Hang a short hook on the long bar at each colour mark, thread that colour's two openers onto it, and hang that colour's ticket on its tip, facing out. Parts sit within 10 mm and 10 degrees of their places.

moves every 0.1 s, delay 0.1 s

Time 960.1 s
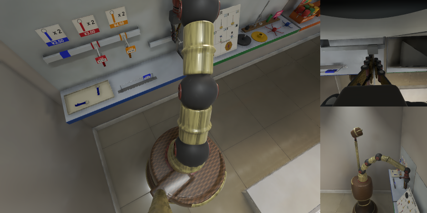C564 R523660451500600501590500543003e525558347

R458465464
R454467462
R453468462499500499500
R452470463
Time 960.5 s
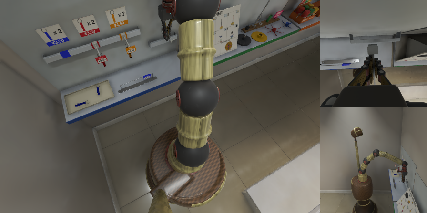C564 R506646438501600502590498543003e519547334

R451470464
R449472466
R446474467
R443477470500500501500
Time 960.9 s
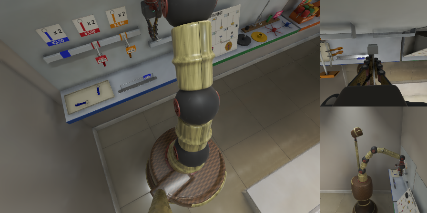C563 R486635424503600502590497543003e512541323

R441481472
R440485474500499501500
R439488475500499501500
R438490476501499502500
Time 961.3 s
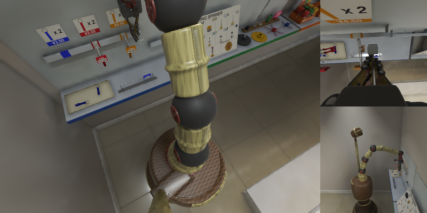C563 R462628413502600502590497544003e505539318

R438493475
R439496475501499502500
R439498476501499502500
R439501476501500502500
